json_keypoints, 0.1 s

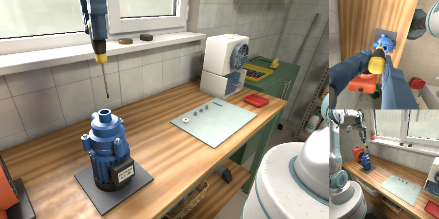R 366 462 460, 0 0 -100, -96 -29 0, 28. Base. Camera -127 487 539, 81 -31 -50, -35 -94 3
{"arm": {"points": [365.5, 461.4, 579.9, 389.1, 468.8, 460.0, 342.8, 454.7, 459.8]}, "base": [0.0, 0.0, 0.000]}

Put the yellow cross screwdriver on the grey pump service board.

{"arm": {"points": [396.1, 414.6, 578.6, 406.7, 414.8, 458.6, 386.2, 414.6, 458.6]}, "base": [0.1, 0.0, 0.000]}
